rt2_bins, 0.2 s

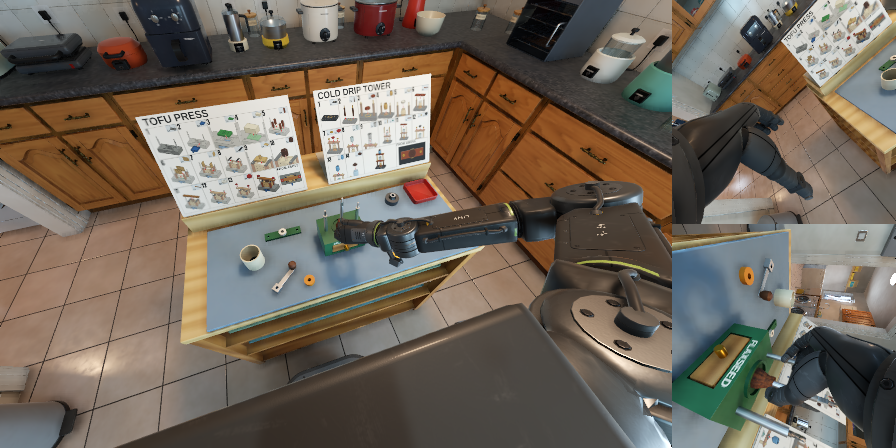R 467 -160 917, 76 -8 -64, 10 100 0, 26, tips 12 12 104, 13 65 105, 5 36 62, -8 33 55, -18 33 50. L 325 488 1186, 0 0 -100, -100 0 0, 81, tips 13 10 103, 18 -89 104, 3 -89 105, -11 -90 102, -24 -88 86. Base. Head -17 54. Camera 121 -21 1464, 56 -17 -81, -29 -96 0

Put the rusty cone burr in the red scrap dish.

0 136 129 122 128 128 128 193 128 131 128 128 126 128 128 128 129 128 129 128 128 127 129 128 128 128 128 128 128 0 128 128 128 128 128 128 128 128 128 128 128 128 128 128 128 128 128 128 128 128
